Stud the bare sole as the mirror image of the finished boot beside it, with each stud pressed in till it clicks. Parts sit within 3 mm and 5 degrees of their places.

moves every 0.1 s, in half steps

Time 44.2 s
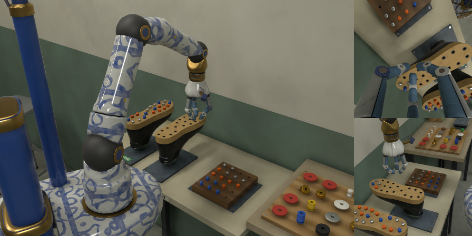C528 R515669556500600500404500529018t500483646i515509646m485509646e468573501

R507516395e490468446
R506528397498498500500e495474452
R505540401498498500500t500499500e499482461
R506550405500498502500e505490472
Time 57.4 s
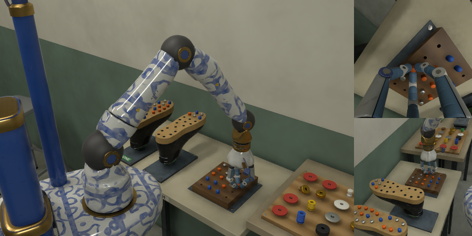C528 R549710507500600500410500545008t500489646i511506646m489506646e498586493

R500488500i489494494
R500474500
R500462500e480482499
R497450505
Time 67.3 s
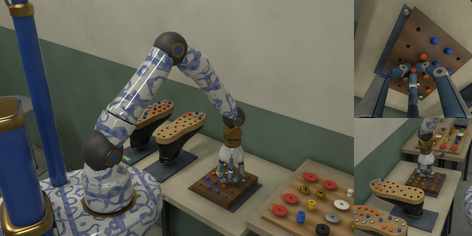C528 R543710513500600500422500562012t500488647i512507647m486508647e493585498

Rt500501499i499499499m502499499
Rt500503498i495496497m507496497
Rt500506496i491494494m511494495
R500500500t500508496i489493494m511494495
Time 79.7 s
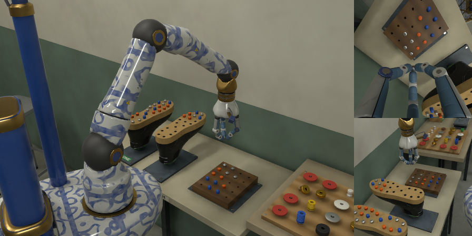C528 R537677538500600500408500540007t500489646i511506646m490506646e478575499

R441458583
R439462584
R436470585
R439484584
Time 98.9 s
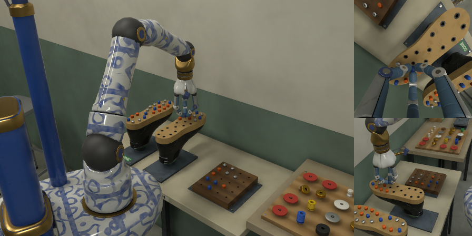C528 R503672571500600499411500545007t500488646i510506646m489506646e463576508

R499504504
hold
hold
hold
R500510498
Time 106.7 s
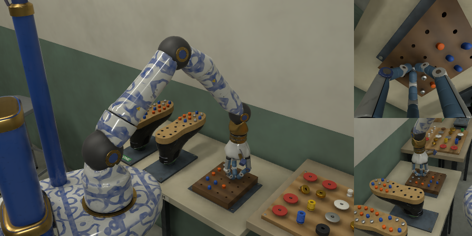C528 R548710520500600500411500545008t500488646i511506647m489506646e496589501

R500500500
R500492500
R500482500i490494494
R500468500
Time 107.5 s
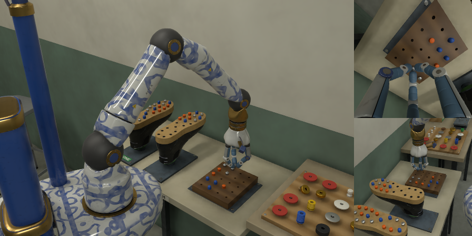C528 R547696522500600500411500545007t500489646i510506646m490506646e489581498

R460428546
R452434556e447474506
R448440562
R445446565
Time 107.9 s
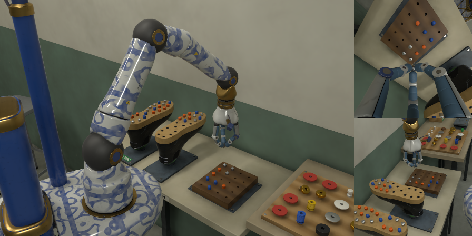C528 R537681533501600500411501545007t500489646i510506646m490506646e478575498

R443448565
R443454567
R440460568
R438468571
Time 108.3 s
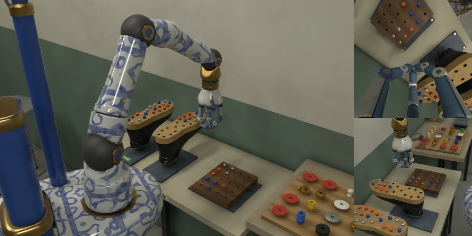C528 R526672546500600500411501545007t500489646i510506646m490506646e470572499

R437478573
R442494568e477512529
R449508560
R464520541
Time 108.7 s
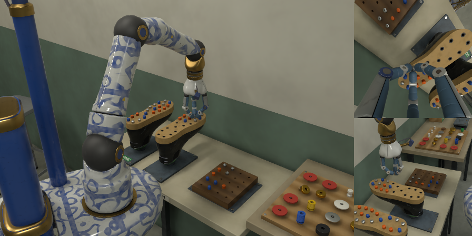C528 R511669563500600499411500545007t500489646i510506646m490506646e465574505

R481524520
R494516509m509495495
hold
hold
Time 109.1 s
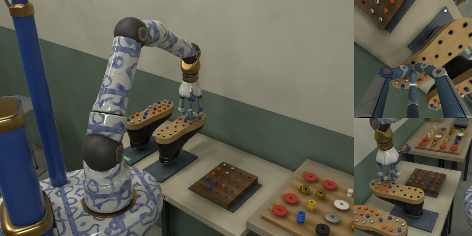C528 R509672566500600500411500545007t500489646i510506646m490506646e465576507

R500498498
hold
hold
R500512498
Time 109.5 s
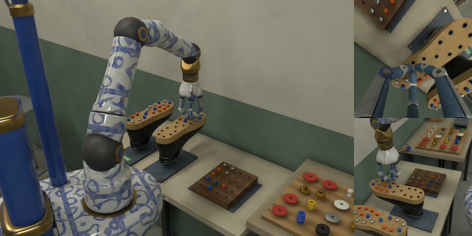C528 R509672566500600500411500545007t500489646i510506646m490506646e465576507

R500522498
R500522500
R500516500
R498510500
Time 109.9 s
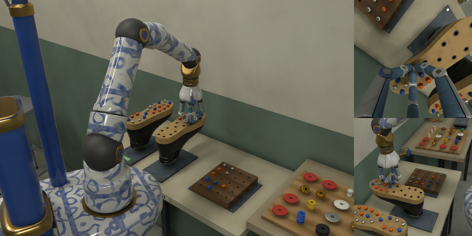C528 R509677566500600500411500545007t500489646i510506646m490506646e466577508

hold
R500500500
hold
Rt500511494i486492491m513492492
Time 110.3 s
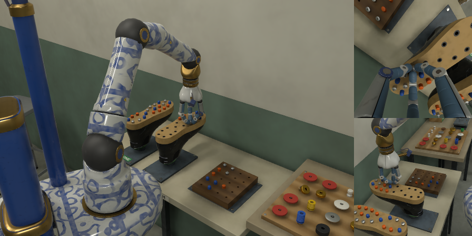C528 R509677566500600500411500545007t500489646i510506646m490506646e466577508

Rt500521486i474485479m526485480
R500500500t500531476i463479463m536479464
R500506500t500532475i463478462m537479462
R500514500t500526481i467480467m533481467
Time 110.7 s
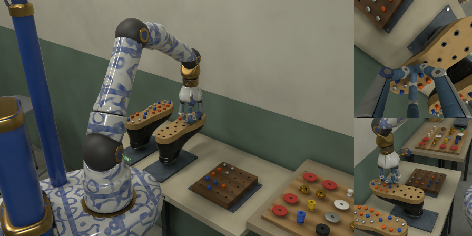C528 R509677566500600500411500545000t500494642i508505644m493504644e466577508

R500524500t500525481i466480465m534481465
R500532500i465480464m534480464
R500532500t500526480
hold
hold
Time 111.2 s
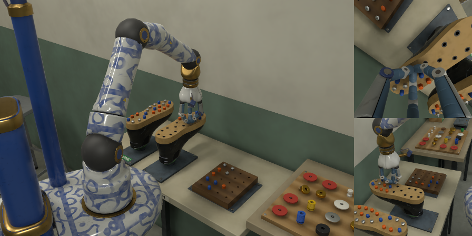C528 R509677566500600501411499545000t500494643i508505644m493504644e466577508

R500516500t500523483i468481469m532482469
R500502500t500510494i481489486m519490486
R500496500t500494502i500500499m500501499
R500494500t500488504i508504502m492505502
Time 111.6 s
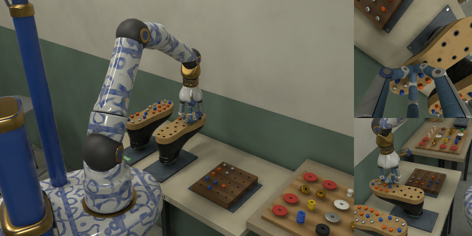C528 R509677566500600500411500545001t500492644i508504644m493504644e466577508

R500486500t500487504i509505503m490506503
R503476497t500490503i509505503
R509464481t500497501i504502501m496502501
R519460463500498500500i501501500
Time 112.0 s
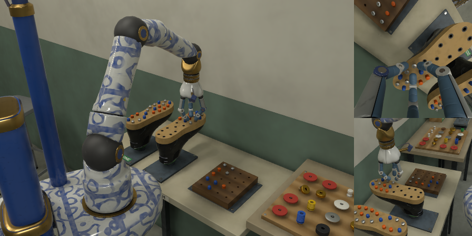C528 R509672564500600500411500545022t500480647i516509647m484509647e465575505

R529474437i499500500
R538492417500496500500t500501500e503476462
R542510411
R541524413498496500500
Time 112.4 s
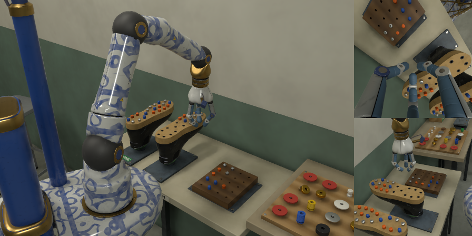C528 R518670546500600500409500542020t500482647i516509647m484509646e466570497

R541534413498496500500
R539540415500496500500
R538544419500496500500
R538548421498496500500
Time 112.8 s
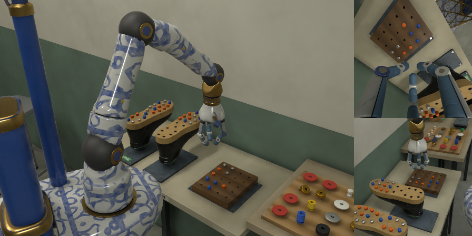C528 R527680527500600500408500539020t500482647i515509647m484509646e471569492

R537552424498496500500
R534556426500496500500e535516500
R533564430500496500500
R529570437
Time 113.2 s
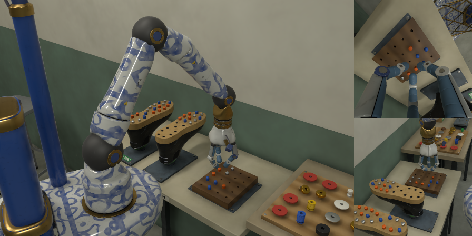C528 R534693511499600500407500537020t500482647i515509647m484509646e480572491

R521568456500498498500
R510564474500498498500
R503554488
R500542498
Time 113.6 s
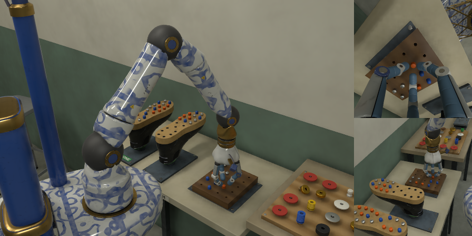C528 R537707506500600500407500536020t500482647i515509647m484509646e489578492

R500528500
R500518500
hold
R500502500
hold
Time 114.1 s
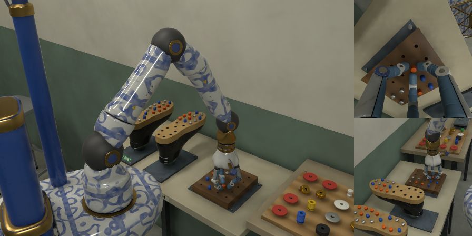C528 R537710506500600500407500536020t500482647i515509647m484509646e492581493

hold
Rt500505500i496497500m504498500
hold
Rt500506500i495497500m504498500
Rt500506500i495497500m504498500
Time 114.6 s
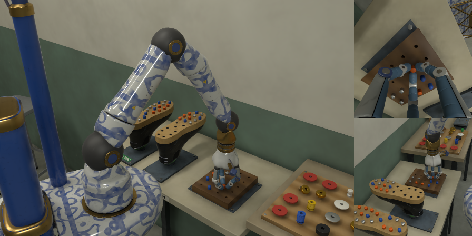C528 R537710506500600500407500536011t500487647i512507647m487507647e492581493

Rt500505500i495497500m504498500
Rt500502499i497498499m502499499
Rt500504497i493496496m506496496
Rt500508495i489494493m510494493
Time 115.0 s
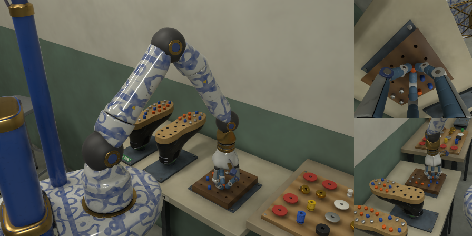C528 R537710506500600500407500536009t500489647i511506647m488507646e492581493

R501498502t500509495i488493492m511493493
R502488500i489494493m510494494
R500474500
R500460500
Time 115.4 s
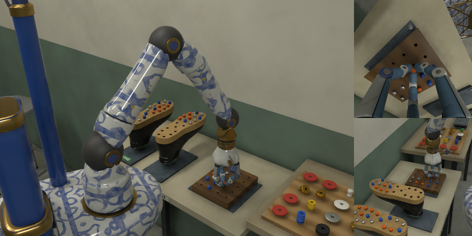C528 R537706506500600500407500536008t500489646i510506646m489506646e490579492

R497448505
R492436515
R481428528e450468496
R469426544e443470499
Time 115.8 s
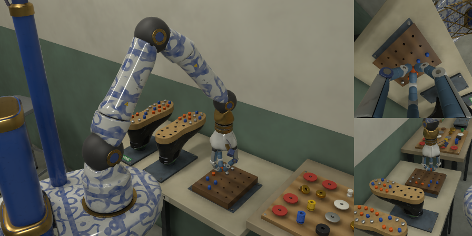C528 R535694509500600500407500536008t500489646i510506646m489506646e481572490

R461430559
R457436566
R454442571
R451448575
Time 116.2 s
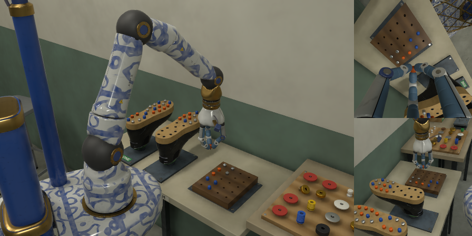C528 R525679524501600500407501536008t500489646i510506646m489506646e470567489

R449454576
R448460578
R446468580
R443474583
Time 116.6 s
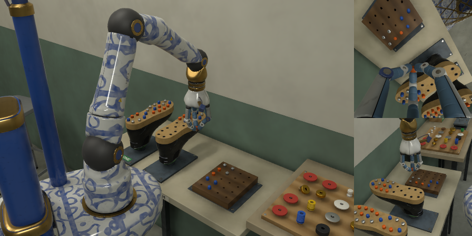C528 R514670541500600500407500536008t500489646i510506646m489506646e464567491

R445484583
R445494583e482516541
R446502580
R449510574
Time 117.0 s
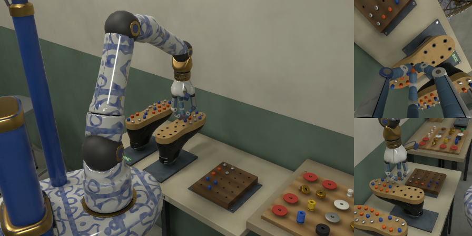C528 R500668561500600500407500536008t500489646i510506646m489506646e461570499

R461516559
R475522537500500500500
R487518520
R496508507
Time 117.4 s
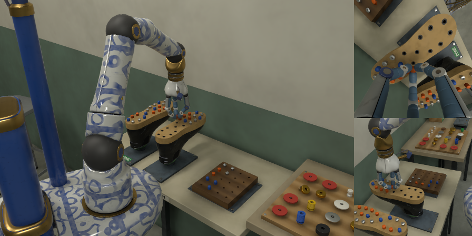C528 R495672569500600499407500536008t500489646i510506646m489506646e460574506

hold
hold
hold
hold
R500512498
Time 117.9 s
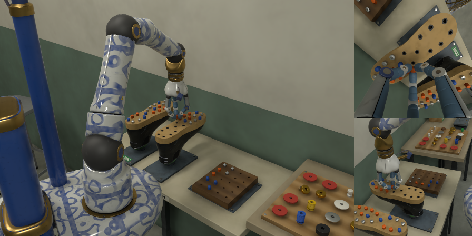C528 R495672569500600500407500536008t500489646i510506646m489506646e460574506

R500522498
R500522500
R500518500
R500510498
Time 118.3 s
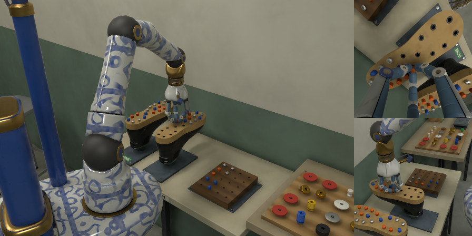C528 R495677569500600499407500536007t500489646i510506646m489506646e460575507

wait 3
R500500500t500504498i495497497m505497497
Rt500499500i499500500m501500500
R500502500i501500500m499500500
Rt500498500i501501500m499501500
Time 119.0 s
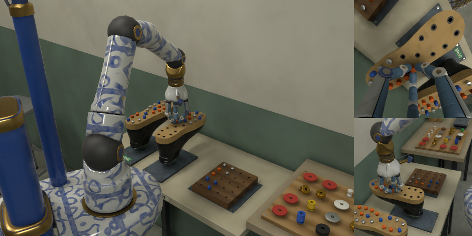C528 R495677569500600500407500536010t500488647i511506647m488507646e461575507

Rt500498500i502501500m498501500
Rt500497500i502502500m497501500
Rm497501500
R500496500t500497500i502501500m499501500
R500486500
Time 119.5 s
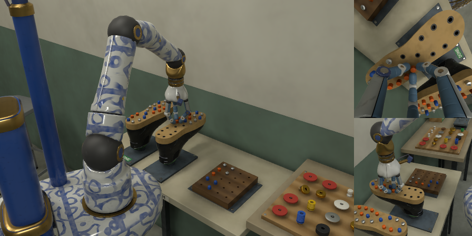C528 R495677569500600499407500536017t500484647i514508647m485508646e461575507

R500478500
R500484500
hold
hold
Rt500503500i497499500m501499501
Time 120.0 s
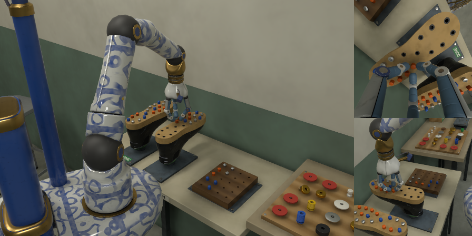C528 R495674569500600500407500536018t500483647i515508647m485509646e460574506

Rt500505500i495498500m503498501
Rt500505500i495497500m504498500
Rt500505500i495497500m505497500
Rt500505500i495497500m505497500
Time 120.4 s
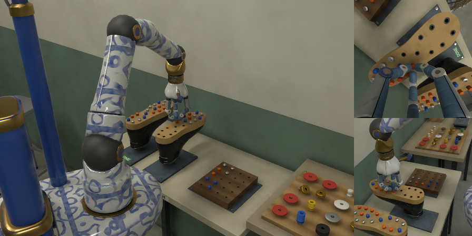C528 R495674569500600500407500536007t500489647i509506647m489506647e460574506

Rt500505500i495497500m505497500
Rt500505500i495497500m505497500
Ri498498499m504498499
R500502500t500510495i487492492m513492492
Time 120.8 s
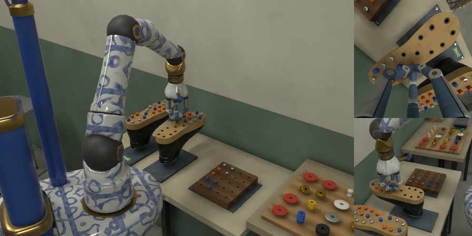C528 R495674569500600500407500536000t500492648i507504648m493504648e460574506

R500510500t500506497i492495496m507496496
R500520498i493496497
R502530499
R502538500t500505498
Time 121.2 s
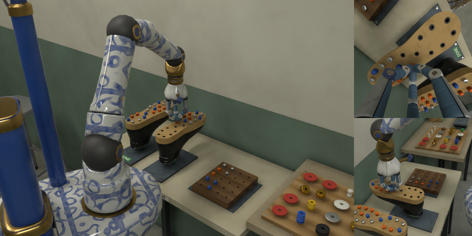C528 R495675569500600500407500536000t500493647i506503646m493503646e461574507

R502538500
Rt500508496i491496496m509496496
hold
hold
R504510499t500506497i492497497m507497497
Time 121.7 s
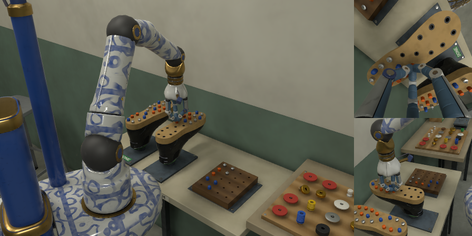C528 R495675569500600500407500536000t500493647i506503646m493503646e461574507

R507486498t500499498i499501499m501501499
R518470486500498500500t500492500i507504500m494504500
R534462469500496500500t500489500i509505500m491505500
R553472451500496500500e508484473
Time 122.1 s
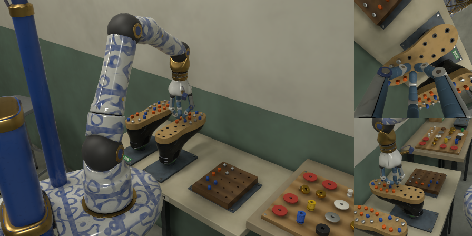C528 R500670564500600500406500534013t500485647i512507646m488507646e462572503

R568486438500496500500
R574498433500494500500t500499500
R574510433500494500500
R571522437500494500500
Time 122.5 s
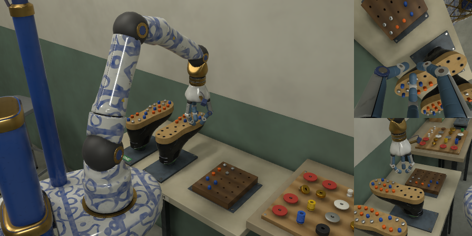C528 R516670549499600500405499530019t500482647i515509647m485509647e466570497

R569532436498494500500
R566544440498494500500
R563554443500494498500
R558560446500494498500e539520509
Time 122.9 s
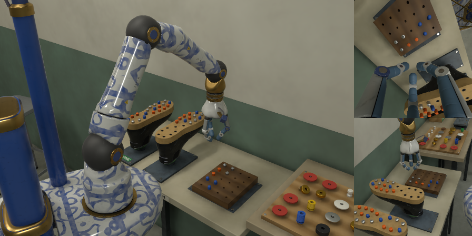C528 R531681536500600500403500525019t500482647i515509647m484509647e475573496

R553566449500494500500
R548574456500494500500
R540578462
R527574474500496498500
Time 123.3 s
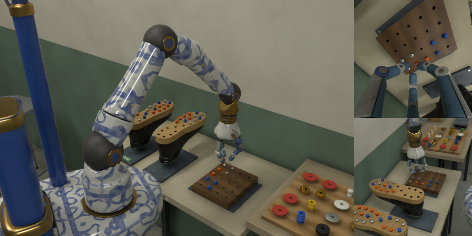C528 R540697527499600500402499522019t500482647i515509647m484509647e486580498

R514566485
R506554493
R502544499
R500530500
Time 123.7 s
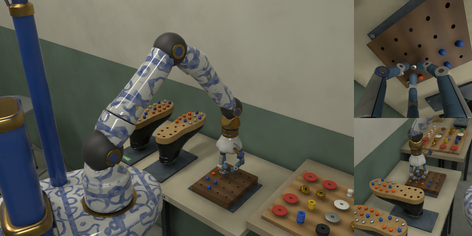C528 R542709526500600500402500521019t500482647i515509647m484509647e493586501

R498518500
R498508500
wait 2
Rt500505500i495497500m504498500
hold
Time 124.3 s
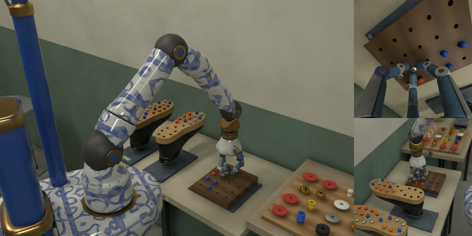C528 R542710526500600500402500521018t500483647i515508647m485509647e493587501

Rt500505500m505498500
Rt500505500i495497500m505497500
Rt500505500i499500500m502499500
Rt500503499i496498498m503498498
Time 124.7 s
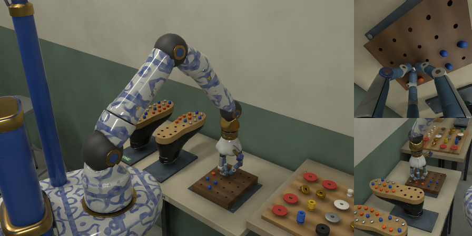C528 R542710526500600500402500521010t500488648i511506648m488507647e493587501

Rt500505496i492496495m507496495
Rt500508495i487493492m512493493
R500498500i488493493
R500488500m511494494
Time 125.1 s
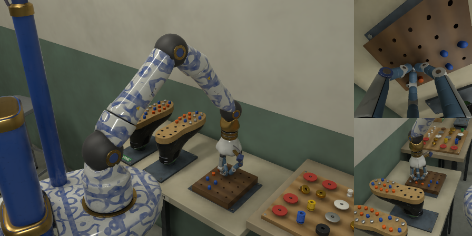C528 R542710526500600500402500521008t500489646i510506646m489506646e493587501

R500474500
R500462500e480482497
R497446505
R489430512
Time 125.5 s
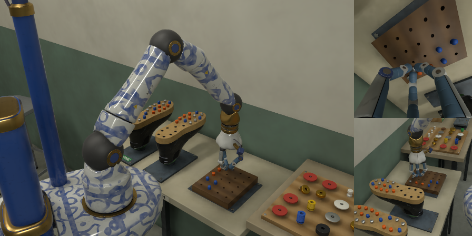C528 R541702526500600500402500521008t500489646i510506646m489506646e489583500

R476420521
R463416534
R450418548
R442424554
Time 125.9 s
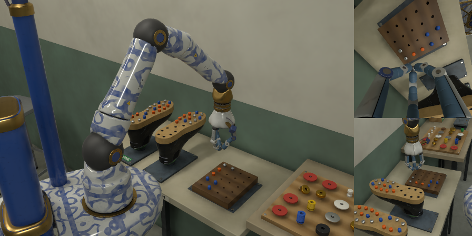C528 R534684533500600500402500521008t500489646i510506646m489506646e478574496

R437432557
R434440562
R428452567
R424466570e461498515
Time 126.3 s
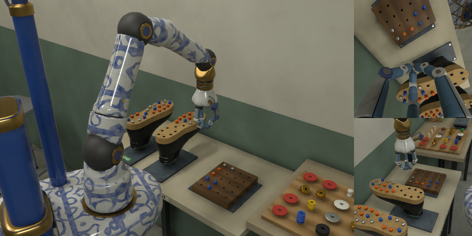C528 R519670547500600500402500521008t500489646i510506646m489506646e469570495

R426482569
R431500564500498500500
R447514551
R465524533
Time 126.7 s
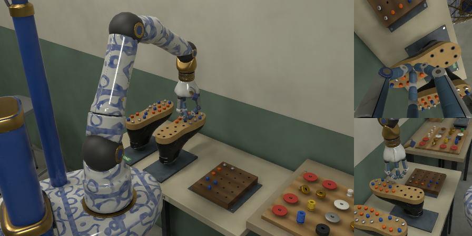C528 R504669561501600500402501520008t500489646i510506646m489506646e463571500

R482522514
R493510504
hold
hold
